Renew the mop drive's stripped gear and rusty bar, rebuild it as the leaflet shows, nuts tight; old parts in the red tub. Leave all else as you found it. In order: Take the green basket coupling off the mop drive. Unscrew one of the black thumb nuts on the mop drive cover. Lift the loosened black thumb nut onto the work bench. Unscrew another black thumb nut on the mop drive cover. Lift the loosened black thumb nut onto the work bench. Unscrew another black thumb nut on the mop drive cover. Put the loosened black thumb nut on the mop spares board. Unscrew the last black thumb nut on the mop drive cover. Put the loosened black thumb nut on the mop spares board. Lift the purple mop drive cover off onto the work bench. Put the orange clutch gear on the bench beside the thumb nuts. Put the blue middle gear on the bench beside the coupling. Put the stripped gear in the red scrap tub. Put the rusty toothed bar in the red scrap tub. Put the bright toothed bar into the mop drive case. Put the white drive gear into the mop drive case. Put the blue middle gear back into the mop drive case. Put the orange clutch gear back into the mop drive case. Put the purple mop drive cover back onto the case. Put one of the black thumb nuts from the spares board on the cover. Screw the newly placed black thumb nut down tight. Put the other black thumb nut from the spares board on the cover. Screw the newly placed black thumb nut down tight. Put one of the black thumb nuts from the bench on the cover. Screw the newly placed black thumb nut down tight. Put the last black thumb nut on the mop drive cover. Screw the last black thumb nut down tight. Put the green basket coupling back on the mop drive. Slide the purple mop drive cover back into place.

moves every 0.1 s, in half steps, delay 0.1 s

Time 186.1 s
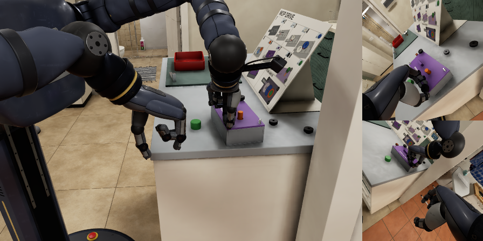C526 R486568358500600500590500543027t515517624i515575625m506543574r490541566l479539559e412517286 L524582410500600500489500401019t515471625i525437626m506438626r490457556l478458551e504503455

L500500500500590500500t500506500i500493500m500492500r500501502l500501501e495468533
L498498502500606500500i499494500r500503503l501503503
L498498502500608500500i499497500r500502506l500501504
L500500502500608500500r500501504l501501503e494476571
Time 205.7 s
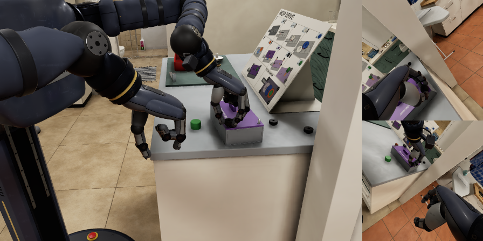C526 R486568358500600500590500543027t515517624i515575625m506543574r490541566l479539559e412518286 L524581410500600499400500490015t515468624i524440626m507438625r490459556l478458551e506521488

L498500496504388502500e513464387
L498502498502388502500e499430390
L498500500502386502500e487422395
L500500500502386502500e480434403
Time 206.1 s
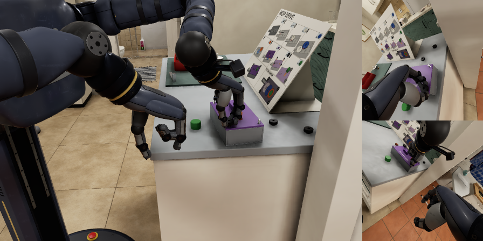C526 R486568358500600500590500543027t515517624i515575625m506543574r490541566l479539559e412517286 L524581409500600499442499419015t515468624i524440626m506438625r490457556l478458551e507509465

L500498500502392502500e482462425
L500496498500430500500
L500494500500476500500
L500488500
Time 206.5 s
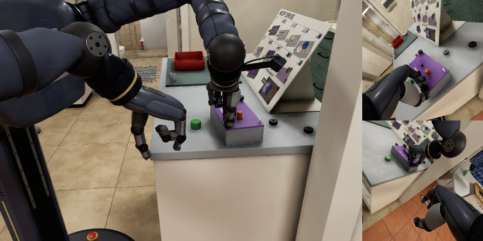C526 R486568358500600500590500543027t515517624i515575625m506543574r490541566l479539559e412517286 L524581409500600500491500400015t516468624i525439626m506438625r490457556l478458551e504504455

L498484500
L496488502e496484502
L495494506e494480502
L495498506e494482499
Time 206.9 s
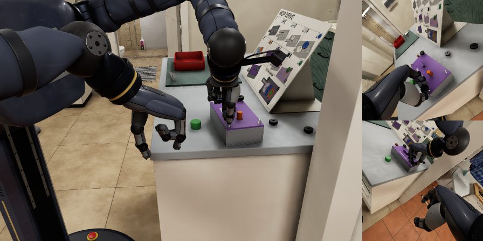C526 R486568358500600500590500543027t515517624i515575625m506543574r490541566l479539559e412517286 L524578410500600500491500400015t516468624i525439626m506438625r490457556l478458551e504502455

Le494484497
hold
hold
hold
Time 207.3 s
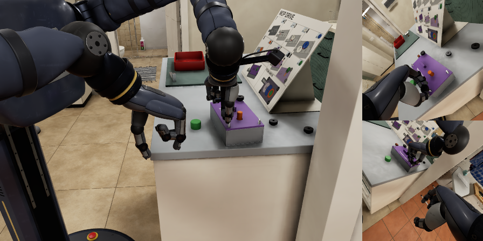C526 R486568358500600500590500543027t515517624i515575625m506543574r490541566l479539559e412517286 L523578410500600500490500400015t516468624i525439626m506438625r490457556l478458551e503499455

L499490510
L498480526500502500500
L499480556500506500500
L497486587500508500500
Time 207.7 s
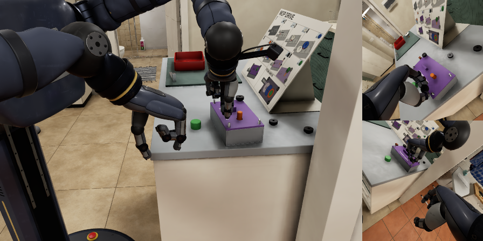C526 R486568358500600500590500543027t515517624i515575625m506543574r490541566l479539559e412517286 L523575416500600500488500401015t516468624i525439626m506438625r490457556l478458551e503497462

L497492609500512500500t501481494i497511496
L498496621500516502500e486482616
L496500625500518502500e476488618
L494500623502518500500e466496623
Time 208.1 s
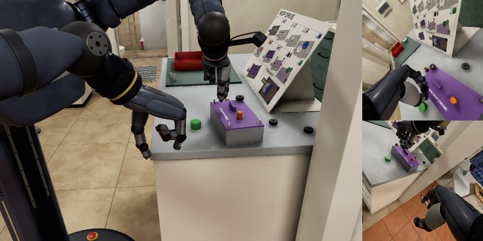C526 R486568358500600500590500543027t515517624i515575625m506543574r490541566l479539559e412517286 L523574442500600499477499403015t515469624i524440626m506438625r490457556l478458551e500493487

L494500623502520500500e456506626
L496498623502522500500e447526637
L496500623500522500500e436558644
L496500625500522500500e420588643
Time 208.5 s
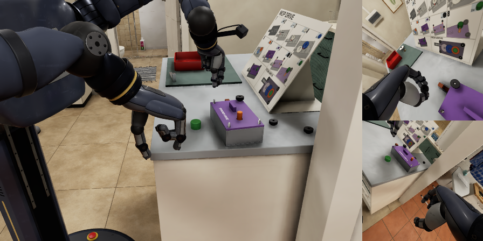C526 R486568358500600500590500543027t515517624i515575625m506543574r490541566l479539559e412517286 L522574466500600499463499407015t515469624i524440626m506438625r490457556l478458551e492496509

L496500625502520500500e405602630
L496500623502520500500e391610610
L496500623502520500500
L496500625502520500500
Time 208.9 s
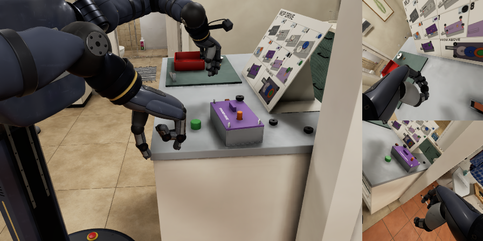C526 R486568358500600500590500543027t515517624i515575625m506543574r490541566l479539559e412517286 L521574493499600499448499414015t515469624i524440626m506438625r490457556l478458551e471517538

L496502625502518498500e375590545
L496510623502516498500
L497536611502514500500
L499562588502512500500
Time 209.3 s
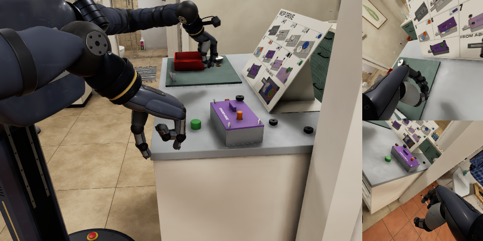C526 R486568358500600500590500543027t515517624i515575625m506543574r490541566l479539559e412517286 L520576520500600499437499422015t515469624i524440626m506438625r490457556l478458551e443537549

L500570552502508498500e452526500
L502562518
L502544502
L500526500500500500500
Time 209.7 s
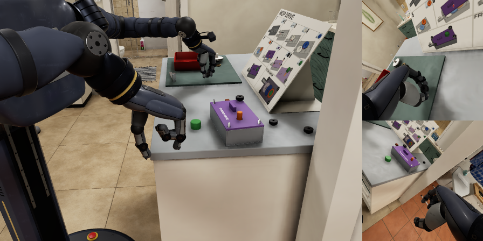C526 R486568358500600500590500543027t515517624i515575625m506543574r490541566l479539559e412517286 L520591529500600500433500426015t514469624i524440626m506438625r490457556l478458551e432543550

L500514500
L500508500
hold
hold
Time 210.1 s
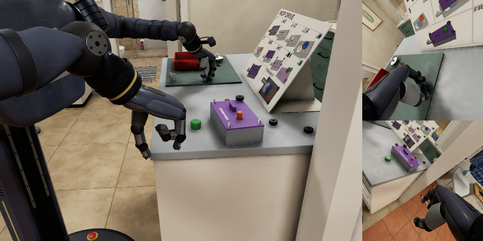C526 R486568358500600500590500543027t515517624i515575625m506543574r490541566l479539559e412517286 L520593529500600500433500426015t514469624i524440626m506438625r490457556l478458551e432543550

hold
Lt502490497i499506498m500504498
Lt499500500i500501500m500501500
Lt500502500i500498500m500499500
Lt500502500i500497500m500497500
Lt500503500i500496500m500496500
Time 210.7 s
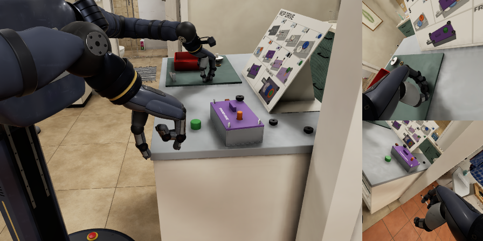C526 R486568358500600500590500543027t515517624i515575625m506543574r490541566l479539559e412517286 L520593529500600500433500426019t514471625i524438626m506437625r490457556l478458551e432543550

Lt500507500i500490500m500492500r500501502l500501501
Lt501509500i500488500m500490500r500503503l501502505
Li500491500r500502506l500501504
Lm500496500r500501504l501502504
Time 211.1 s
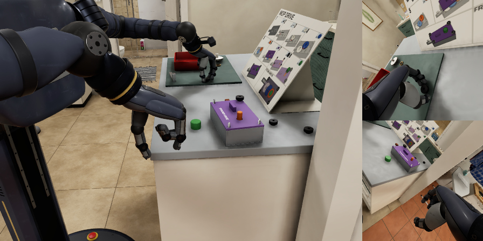C526 R486568358500600500590500543027t515517624i515575625m506543574r490541566l479539559e412517286 L520593529500600500433500426033t514477625i524429626m506430625r490458557l478460552e432543550

Ll500501504
Lr500500502l501501504
Lr500500502l500499503
Lr500500502l501500502
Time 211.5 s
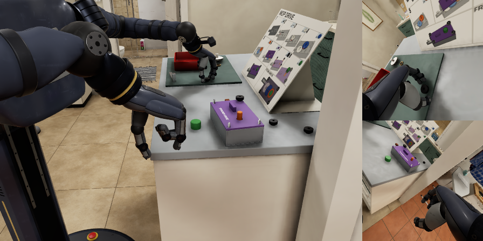C526 R486568358500600500590500543027t515517624i515575625m506543574r490541566l479539559e412517286 L520593529500600500433500426040t515481624i524425626m506426625r490459562l479461558e432543550

Lr500500502l500500501
Lr500500502
Lr500500502
L500496500
L500492500
L500480500500502500500
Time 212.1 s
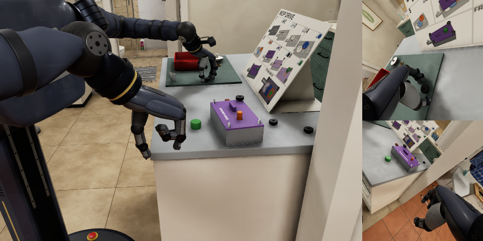C526 R486568358500600500590500543027t515517624i515575625m506543574r490541566l479539559e412517286 L520592529500600500433500426041t515481624i524425626m506426625r490460566l478461560e432543550

L500466500500504500500
L501446490500520500500e492508499
L506420471500548500500e486512499
L512418449500572500500e496506498
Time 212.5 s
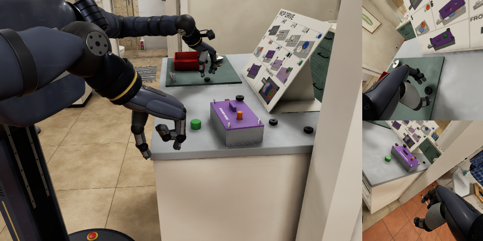C526 R486568358500600500590500543027t515517624i515575625m506543574r490541566l479539559e412517286 L520583528500600500425500434041t515481624i524425626m506426625r490459566l478461560e430544550

L518444426500584500500e508498499
L521470414500588500500e516492501
L521490414500590500500e522490500
L521498418498590500500e532486499
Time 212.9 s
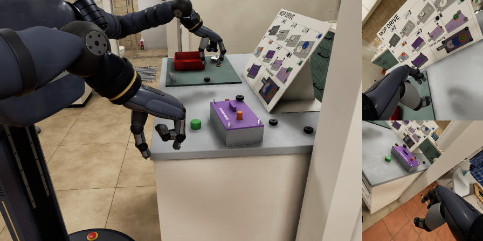C526 R486568358500600500590500543027t515517624i515575625m506543574r490541566l479539559e412517286 L524572514500600501401500484041t515481624i524425626m506426625r490459566l478461560e432543550

L519500420498590500500e542480498
L519502420498590500500e552472498
L520502422498590500500
L520502422500590500500
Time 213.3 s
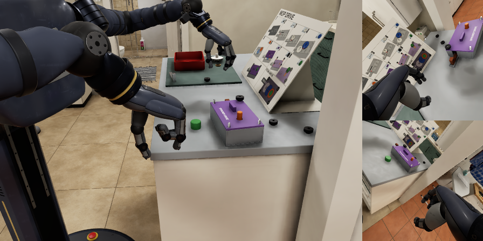C526 R486568358500600500590500543027t515517624i515575625m506543574r490541566l479539559e412518286 L528572494500600501418499558041t515481624i524425626m506426625r490459566l478461560e445536549

L519502420500588500500
L519502418498588500500
L519502414498590500500
L522502408500590500500e616428426
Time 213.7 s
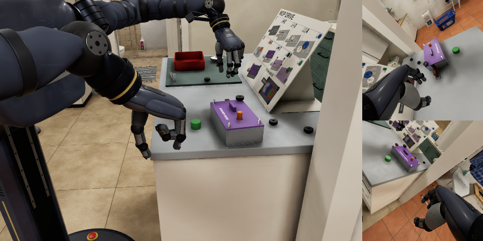C526 R486568358500600500590500543027t515517624i515575625m506543574r490541566l479539559e412517286 L533572476500600500473500596041t515481624i524425626m506426625r490459566l478461560e467522541

L526504400500588500500e622438403
L524508406498574500500e602460403
L516516426498552500500e574488422
L508516455500532500500e544508450
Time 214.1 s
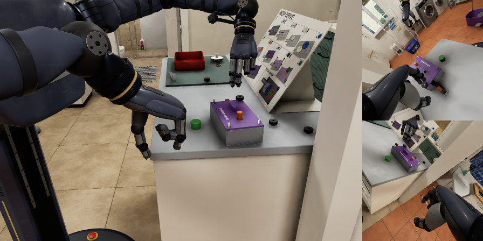C526 R486568358500600500590500543027t515517624i515575625m506543574r490541566l479539559e412517286 L537573457500600500528500596041t515481624i524425626m506426625r490459566l478461560e485513525

L502516482500516500500e522516476
L500512496500506498500
L500508500
L500504498
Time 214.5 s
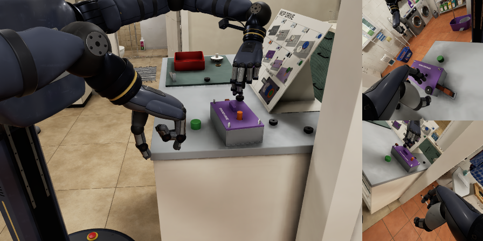C526 R486568358500600500590500543027t515517624i515575625m506543574r490541566l479539559e412517286 L539576451500600500543500590041t515481624i524425626m506426625r490459566l478461560e492515518

L500502500
L500502500
hold
hold
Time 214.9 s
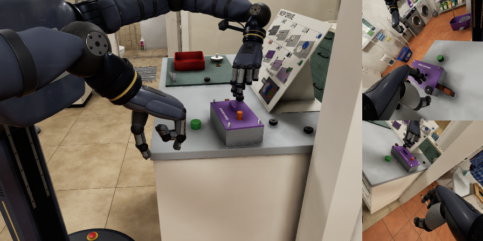C526 R486568358500600500590500543027t515517624i515575625m506543574r490541566l479539559e412517286 L539577451500600500543500590041t515481624i524425626m506426625r490459566l478461560e492515518

hold
L498508502t500495500i500507499m500505500
L498518504
L500522504t500495500i500507500m500505500
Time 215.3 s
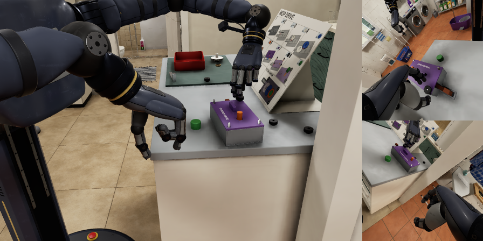C526 R486568358500600500590500543027t515517624i515575625m506543574r490541566l479539559e412517286 L538579451500600500543500590033t515478624i524430625m506429625r490459566l478461560e492516519

L502518502t500496500i500505500m500505500
L500512500t500496500i500505500m500505500
L500506498t500496500i500506500m500505500
Lt500495500i500505500m500505500
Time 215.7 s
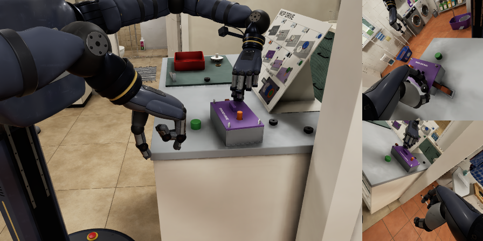C526 R486568358500600500590500543027t515517624i515575625m506543574r490541566l479539559e412517286 L539582451500600500543500590024t515474625i524435625m506434625r490459566l478461560e492517518

Lt500495500i499500500m500500499
L500502502t500495500i499499500m500499500
Lt499500500i500501500m500501500
Lt500495499i500507499m500506499l501500499
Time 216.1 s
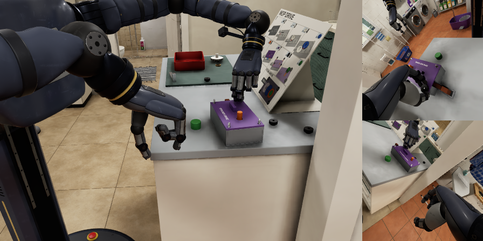C526 R486568358500600500590500543027t515517624i515575625m506543574r490541566l479539559e412517286 L539582451500600500543500590019t515469625i523436626m506434625r490459566l478461560e492517518

Lt501489496i499510497m499509497r500500497l501500497
L500500500500492500500t502482494i498511497m499510496
L500500502500452500500t502481493i498509497r500500497
L500500502500412500500t502480493i498509497m500509497r500500497l501499497e449492558
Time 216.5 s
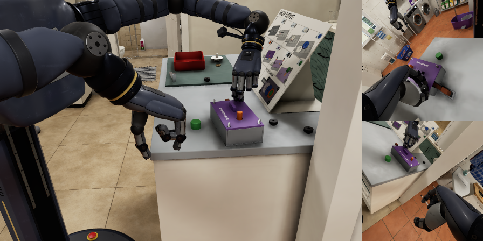C526 R486568358500600500590500543027t515517624i515575625m506543574r490541566l479539559e412517286 L539582451500600501528499596015t515468624i524439626m506437625r490460563l479461557e489517522

L498498502498408500500
L498498500498418500500i498510496m500510496r500500497
L500500500500424500500r500500497l500500498
L500500498500428498500
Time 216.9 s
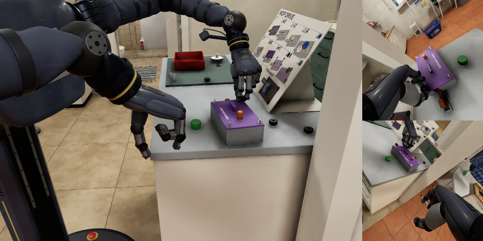C526 R486568358500600500590500543027t515517624i515575625m506543574r490541566l479539559e412517286 L539582452499600500465499594015t515468624i524439625m506437625r490460560l479460554e480516531

L500500498500432498500i498510497r500499497l500500498
L500500498500436500500e491508509
L500500498500434502500e499526506
L500500500500428500500r499499499l500499499e506528499
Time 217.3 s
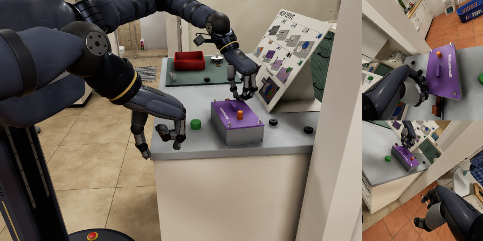C526 R486568358500600500590500543027t515517624i515575625m506543574r490541566l479539559e412517286 L538582451500600500424500565015t514468624i523440625m506437625r490459557l479460552e478518533

L500500500500424500500
L500500500500416500500
L500500498500406500500r500498499l500499499
L502500498502398500500
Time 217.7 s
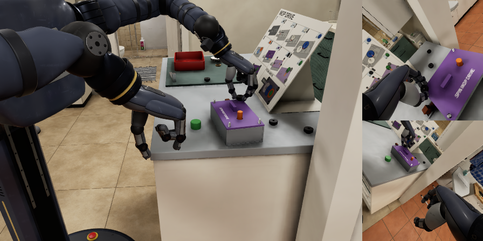C526 R486568358500600500590500543027t515517624i515575625m506543574r490541566l479539559e412517286 L538582451500600499400500507015t515468624i523440625m506437625r490458556l478459551e484519528

L502500498502392502500e569480416
L502500498500388502500
L502500498502386500500
L500500498502386502500e550496407
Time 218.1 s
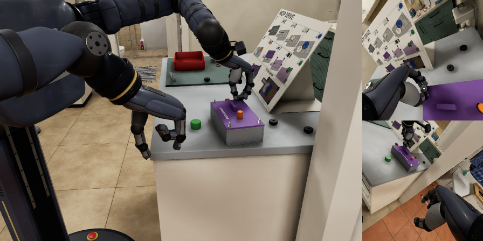C526 R486568358500600500590500543027t515517624i515575625m506543574r490541566l479539559e412517286 L539582451500600499421500439015t514468624i523440625m506437625r490457556l478458551e495516514

L500500498500386504500e539478410
L500502498500386502500e529458409
L500500498502386502500e519462420
L500500498500404502500e512482447
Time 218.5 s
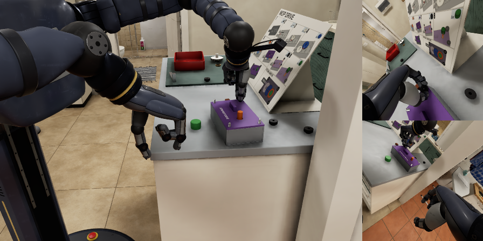C526 R486568358500600500590500543027t515517624i515575625m506543574r490541566l479539559e412517286 L539582451501600500506500400015t514468624i523440625m506437625r490457556l478458551e504510491

L500500498498448502500
hold
hold
L498500498500500500500
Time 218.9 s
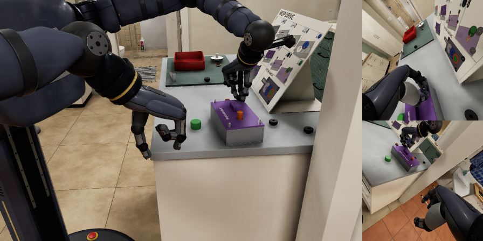C526 R486568358500600500590500543027t515517624i515575625m506543574r490541566l479539559e412517286 L539582451500600500529500404015t515468624i523440625m506437625r490457556l478458551e505510488

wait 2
Lt502487496i499507498m500507497
Lt501496499i500502499m500502499
L500500498500504500500t500501500i500499500m500499500
L500500500500514500500t500502500i500498500m500498500
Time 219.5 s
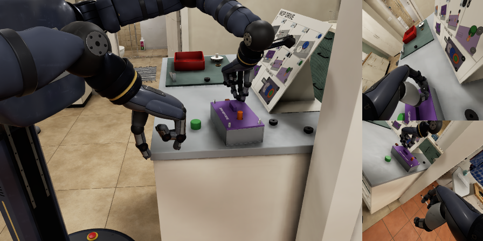C526 R486568358500600500590500543027t515517624i515575625m506543574r490541566l479539559e412517286 L539582451500600500529500404016t515469624i524439626m506436625r490457556l478458550e505510488

L500500500500550500500t500503500i499497500m500497500
L498500500500588500500t500504500i499495500m500496500e487480533
L498500500500604500500t500507500i500492500m500494500r500501502l500501501
L498498502500608500500t500505500i500494500m500497500r500502506l500502505e473482562
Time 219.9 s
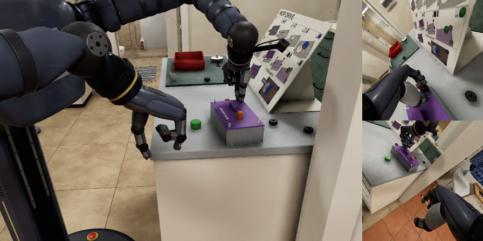C526 R486568358500600500590500543027t515517624i515575625m506543574r490541566l479539559e412517286 L539582451500600500471500404027t515473624i523433626m506431625r490457556l478459551e502507495

L498500502500608500500r500502504l500502504
L498500500500608500500r500502506l501501506e461516588
L498500500500608500500r500501505
L498500502498608500500r500501505l501500504e440542603
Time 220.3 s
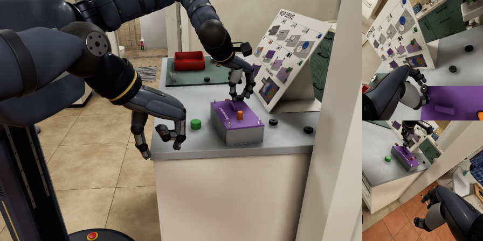C526 R486568358500600500590500543027t515517624i515575625m506543574r490541566l479539559e412517286 L539582451500600500415500448032t515476624i523429626m506430625r490459562l478461556e497507508

L498500504498606500500r500500502
L500500504500602500500r500500501
L502498502500592498500
L502500502498580500500
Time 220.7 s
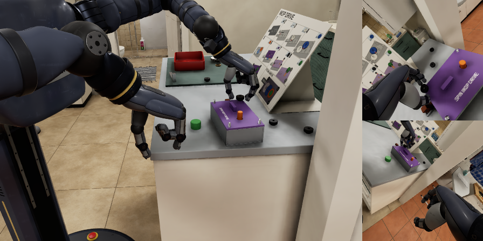C526 R486568358500600500590500543027t515517624i515575625m506543574r490541566l479539559e412517286 L538582451500600501403499525032t515476624i523429626m506430625r490460565l479461559e484515527

L500502502498574502500
L502500502498572502500
L502500504498568500500
L502500502498568500500
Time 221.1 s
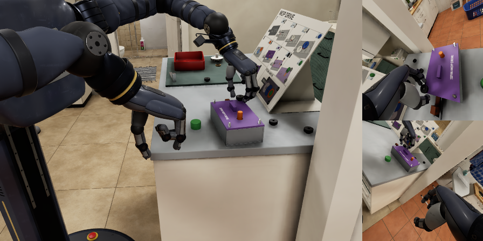C526 R486568358500600500590500543027t515517624i515575625m506543574r490541566l479539559e412517286 L538582451500600501436499577032t515476624i523429626m506430625r490460566l479461559e478518533

L502500502500572500500e515524491
L502500500500576500500
L500502500498580500500e530526475
L502498500498590500500
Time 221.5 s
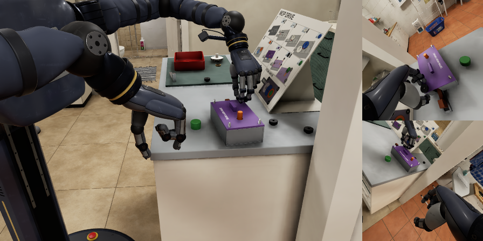C526 R486568358500600500590500543027t515517624i515575625m506543574r490541566l479539559e412517286 L539582451500600500488500599032t515476624i523429626m506430625r490460566l479461559e483523530

L500500500500596500500
L500498498500574500500
L500500498500542500500
L500500500500518500500
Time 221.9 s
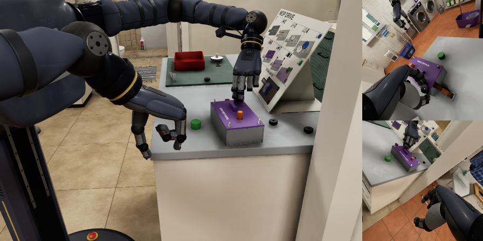C526 R486568358500600500590500543027t515517624i515575625m506543574r490541566l479539559e412517286 L539582451500600499541500591032t515476624i523429626m506430625r490460566l479461559e491525520

hold
hold
hold
Lt500496500i500505500m500504500
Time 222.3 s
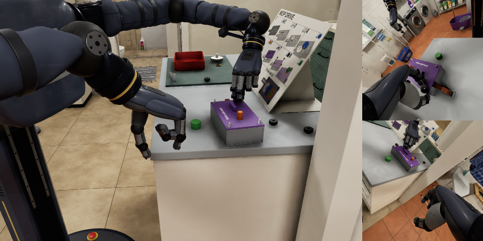C526 R486568358500600500590500543027t515517624i515575625m506543574r490541566l479539559e412517286 L539582451500600499543500590032t515476624i523429626m506430625r490460566l479461559e492525520

Li500506500m500505500
L500500500502498500500t500496500i500506500m500505500
Lt500496500i500506500m500505500
L500500500500498500500i500506500m500505500
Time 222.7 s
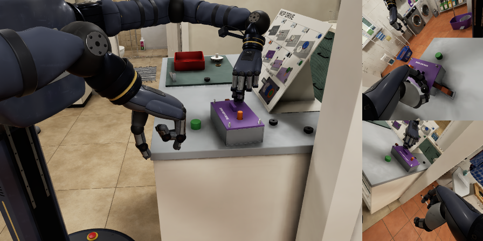C526 R486568358500600500590500543027t515517624i515575625m506543574r490541566l479539559e412517286 L539582451500600500542500591021t515472624i523436626m506436625r490460566l479461559e492525520

Lt500497500i500506500m500505500
Lt501500500i500502499m500501499
L500500502500490500500t501492498i499505498m500503498r500500499l500500499
L500500502500450500500t502484496i499508497m500506497r500500497l500500497
